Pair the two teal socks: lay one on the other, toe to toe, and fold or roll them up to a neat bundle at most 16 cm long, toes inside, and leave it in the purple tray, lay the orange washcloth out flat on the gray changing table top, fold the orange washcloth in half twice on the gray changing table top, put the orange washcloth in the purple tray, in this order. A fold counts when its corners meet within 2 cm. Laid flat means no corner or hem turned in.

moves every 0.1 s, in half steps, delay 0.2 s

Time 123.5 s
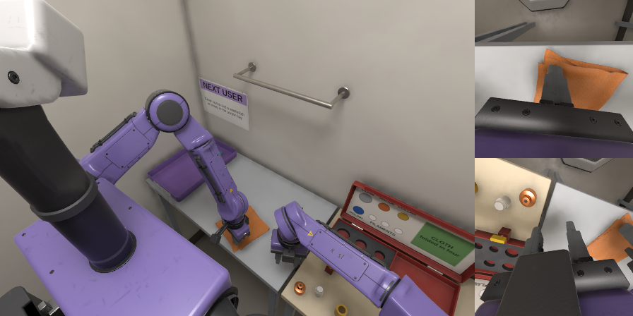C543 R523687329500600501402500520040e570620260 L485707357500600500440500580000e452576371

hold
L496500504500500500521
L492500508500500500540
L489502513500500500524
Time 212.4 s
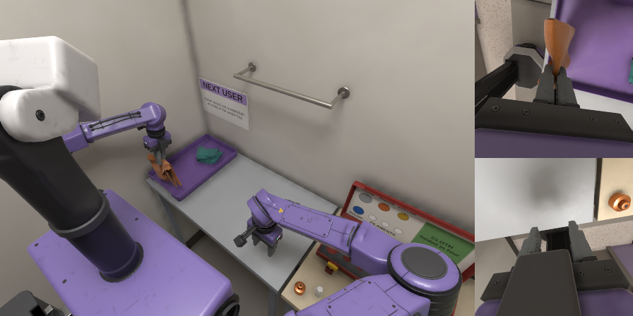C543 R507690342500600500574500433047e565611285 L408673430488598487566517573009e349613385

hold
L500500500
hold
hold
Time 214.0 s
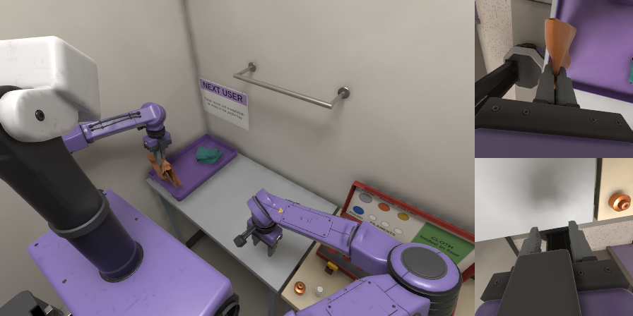C543 R507690342500600500574500433047e565611285 L408673430489599488566517573008e349613384

L503552510492500506500
L511568521489500511500
L524566535489500511500
L539554550489500511500
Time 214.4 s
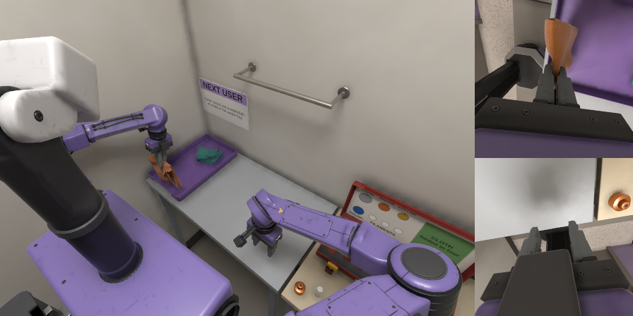C543 R507690341500600500574500433047e565611285 L408679431486598484565521573009e353610387

L551542559489500511500e611478562
L559536567491500510500
L563536567490500508500
L563544565490500508500
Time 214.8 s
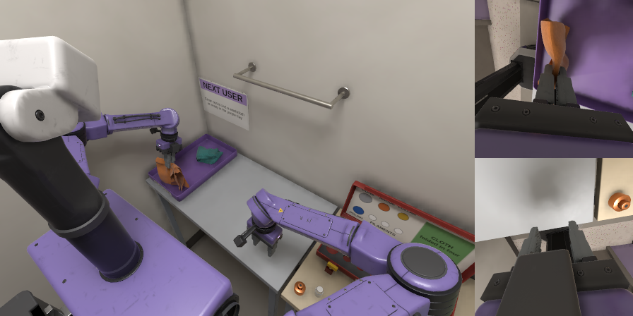C543 R507690342500600500574500433047e565611286 L415687439480595477564531571009e369606397

L559554561490500508500
L555564557492500508500
L549572550494500506500
L538576540494500506500
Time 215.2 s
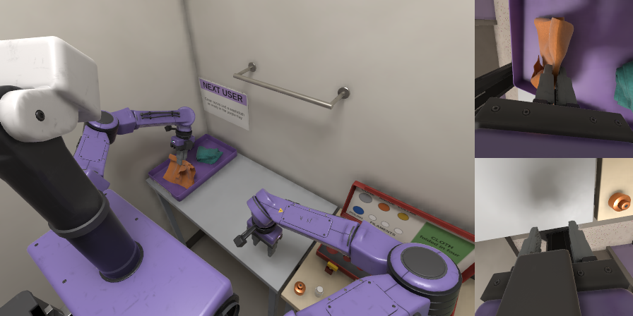C543 R507690342500600500574500433047e565611286 L425696450474592471561539569009e391610404

L529572529496500504510
L521550521496502502506
L515524513500502502511
L511504511
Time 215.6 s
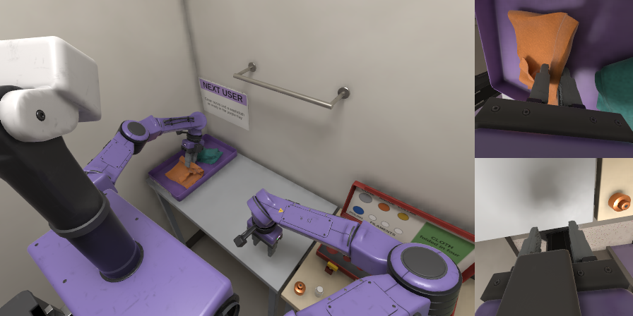C543 R508690342500600500574500433047e565611285 L429706455472590468560543567017e408623404

L511492511502500500500
L515480515504500496500
L517466519508500494506
L515452517513500489500
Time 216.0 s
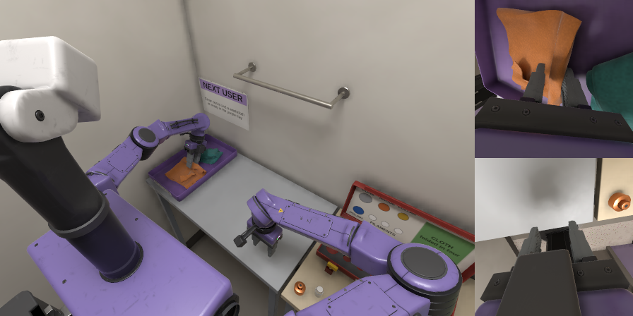C543 R507690342500600500574500433047e565611285 L431705456472591469561542568030e412626403

L508440508517500485504
L502434496523500479500e388408510
L499434486523500477500e378416498
L499450486519500481500
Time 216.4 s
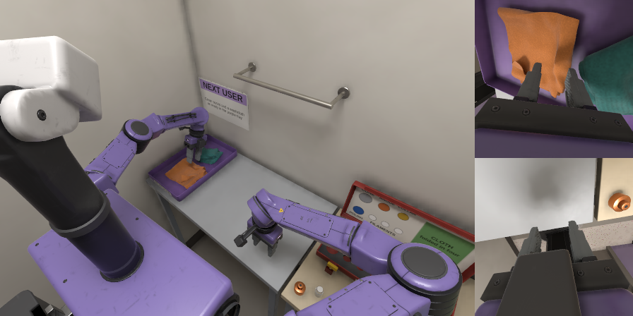C543 R508690342500600500574500433047e565611285 L433697458478595477563532571040e403615405

hold
hold
hold
hold
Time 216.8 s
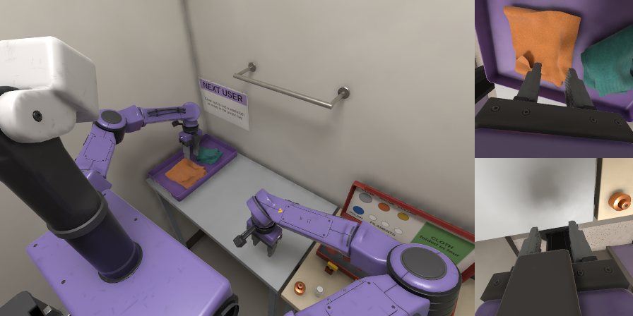C543 R507690342500600500574500433047e565611285 L433691457486598485565521573040e391608404

hold
hold
hold
L512532495510490492503
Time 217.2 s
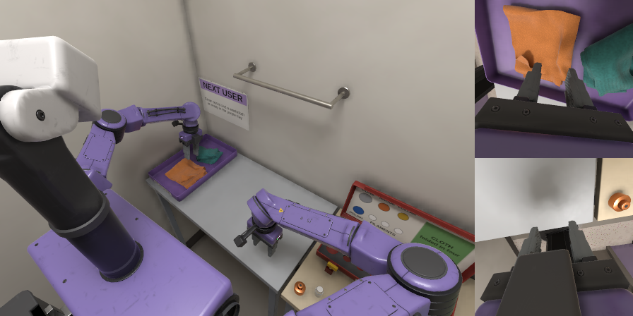C543 R507690342500600500574500433047e565611285 L433691457486598485565521573040e391608404

L522566493521482483500
L522592491523480481500
L518598493517486485500
L510586495510492492500
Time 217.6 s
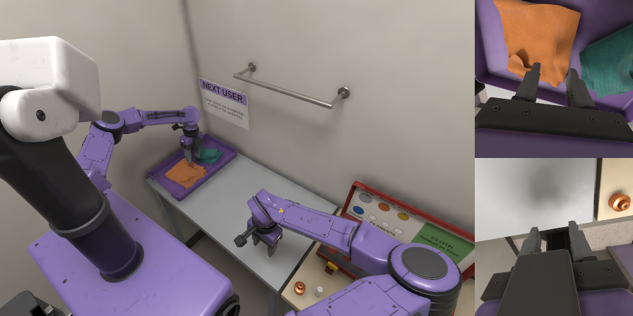C543 R507690342500600500574500433047e565611285 L435700456494600493560510579043e388609403

L506572498506498496497
L502548500
L500526498502500498490
L498510498e494512500
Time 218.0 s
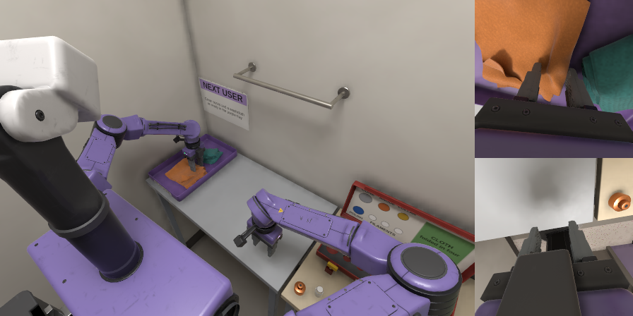C543 R508690342500600500574500433047e565611285 L436710456496600495559506581040e389614404

L496510494500500500490
L496510494
L494510492498500500490
L492510490498500500490
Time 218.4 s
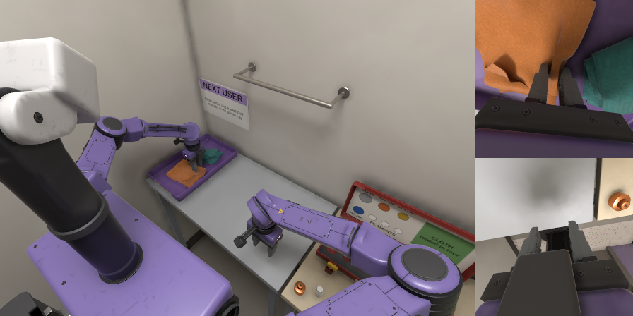C543 R507690341500600500574500433047e565611285 L436710455497600496559505581014e388615404

L492512492498500500493
L492512492500500500493
L492510492
L492494492
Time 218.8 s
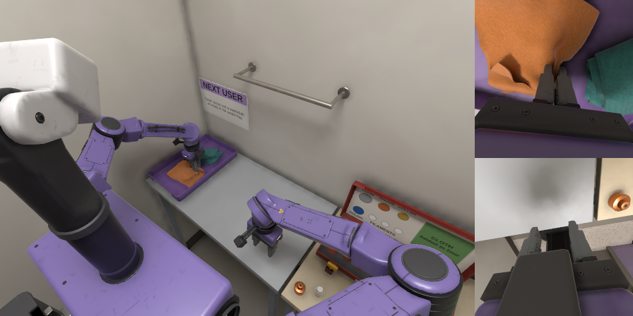C543 R508690341500600500574500433047e565611285 L436710454497600496559505581009e387614404

L494476494
L496474498
hold
L500488498
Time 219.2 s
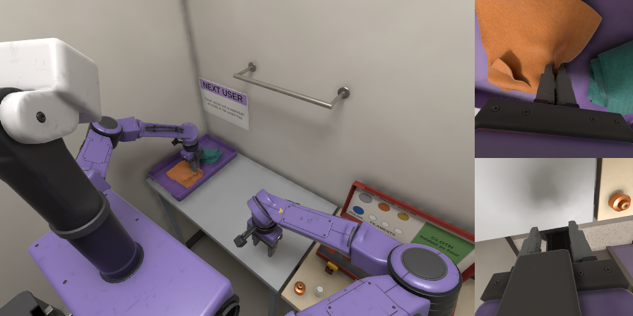C543 R507690342500600500574500433047e565611285 L435708453497600496559505581007e385613403

hold
hold
hold
L494462494498502502500
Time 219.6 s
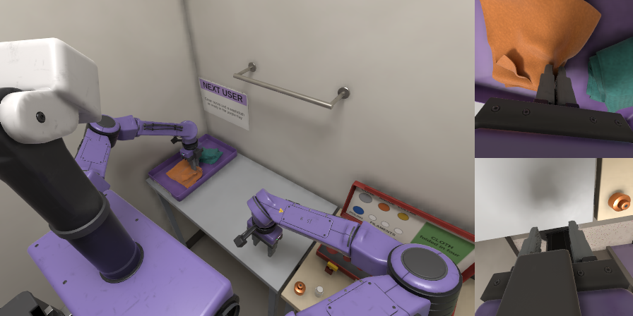C543 R507690342500600500574500433047e565611285 L435707453497600496559505581007e384612403

L489424487
L485388477498504502500
L484374469496506504500e445452477
L488366461496508504500e445456475
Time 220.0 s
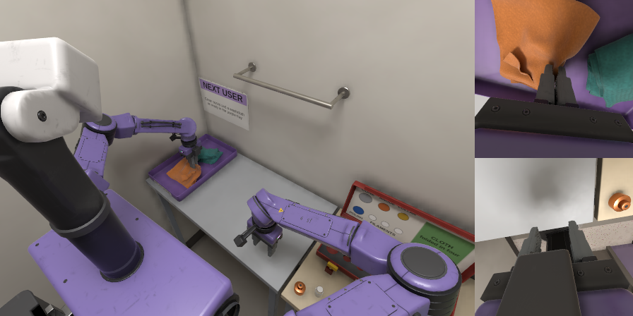C543 R508690342500600500574500433047e565611285 L433698452496600496560506580007e381608402

L496364452494508504500
L511372433494506504500
L526388413492506506500
L548422387492506506500
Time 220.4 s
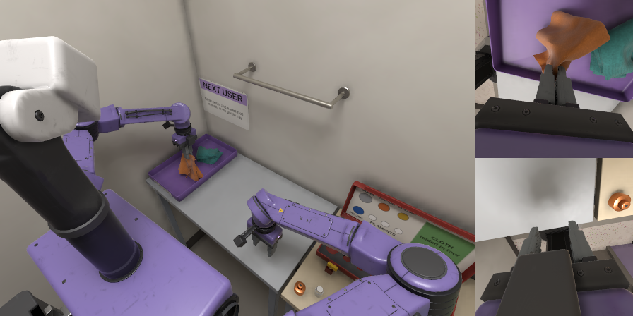C543 R507690342500600500574500433047e565611285 L432678445495600494563508578007e372601398

L566456371492506506500e512468495
L579482362492506506500e528470503
L585496359e540470506
L583508364492504504500e555470509
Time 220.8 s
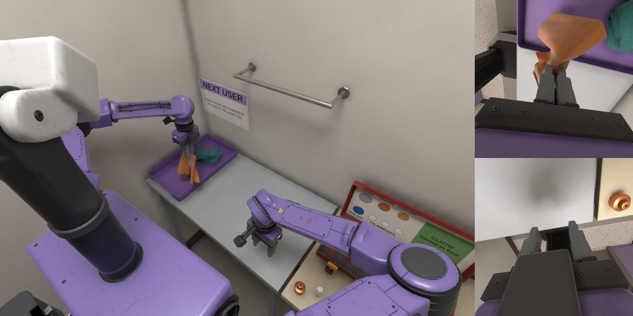C543 R507690342500600500574500433047e565611286 L443668424491599491565513575007e372595396

L579516368492502504500e565474511
L572526378492502504500
L567534390492502504500
L563542401492502504500
